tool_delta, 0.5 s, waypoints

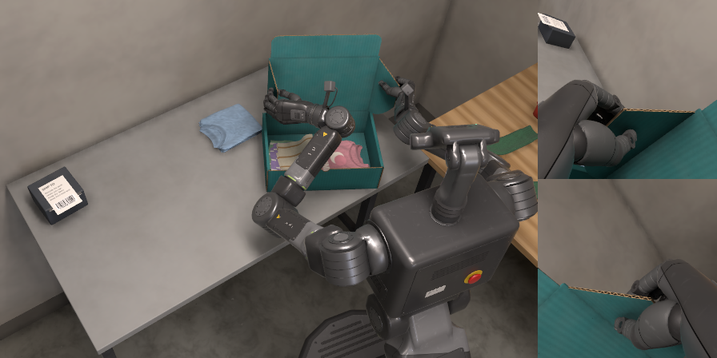R 378 1306 1336, -60 31 74, 77 0 63, 0, tips 15 40 124, 22 53 125, 4 53 125, -13 53 121, -28 51 109. L 68 1306 1289, -33 26 91, 94 0 34, 0, tips 16 -51 121, 21 -63 125, 4 -64 124, -12 -66 120, -27 -88 109. Base. Camera 1560, 3 80 60, 100 -3 0

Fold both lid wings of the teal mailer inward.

R500504499500500500500t499526488i498484493m500496498r501497499l499499499 L501522502508502498500t502485492i500513496m500503499r500501500l500499500 B500500500
